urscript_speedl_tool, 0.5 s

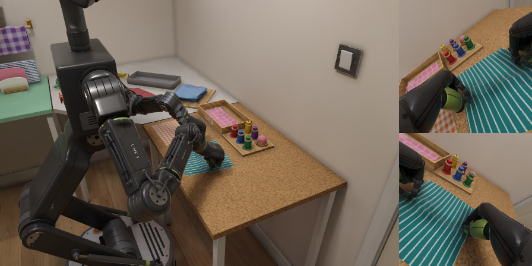R 33 717 931, -6 99 13, 93 1 37, 0, tips 15 49 124, 16 57 125, 7 44 65, -10 41 57, -22 41 52. L -17 717 1085, 3 99 -14, -96 -1 -30, 0, tips 15 -37 124, 17 -50 124, 6 -45 63, -10 -42 56, -22 -42 51. Base. Camera 731, -1 52 85, 100 1 0

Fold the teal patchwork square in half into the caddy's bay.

speedl(in_tool([0.002, -0.003, -0.017, 0.00, 0.00, 0.00]), a=5) # right
rq_move(255) # right
set_thumb([-0.006, -0.058, 0.021]) # right
set_index([-0.010, 0.044, 0.021]) # right
set_middle([0.000, 0.002, 0.006]) # right
set_ring([-0.001, 0.000, 0.007]) # right
set_little([0.000, -0.001, 0.005]) # right
speedl(in_tool([0.000, 0.000, -0.001, 0.00, 0.00, 0.00]), a=5) # left
rq_move(255) # left
set_thumb([0.000, 0.000, 0.000]) # left
set_index([0.000, 0.000, 0.000]) # left
set_middle([0.000, 0.000, 0.000]) # left
set_ring([0.000, 0.000, 0.000]) # left
set_little([0.000, 0.000, 0.000]) # left
set_base([0.000, 0.000, 0.000])
